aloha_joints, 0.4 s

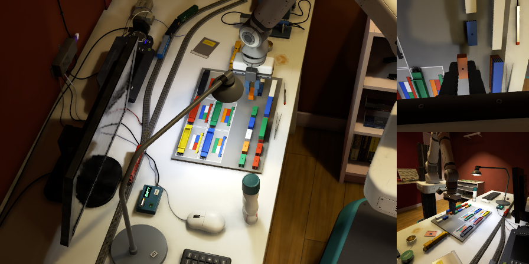R joints 8 44 109 1 26 69, 567 -74 57, 2 0 -100, -98 -21 -2, 14. Torso joints 417. Base. Camera 68 1209 1421, 31 -59 -75, -90 -43 -4
[0.148, 0.770, 1.896, 0.017, 0.456, 1.197, 0.12, 0.417, 0.000, 0.000, 0.000]

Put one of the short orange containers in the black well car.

[0.142, 0.832, 1.690, 0.094, 0.517, 1.139, 0.10, 0.417, 0.000, 0.000, 0.000]
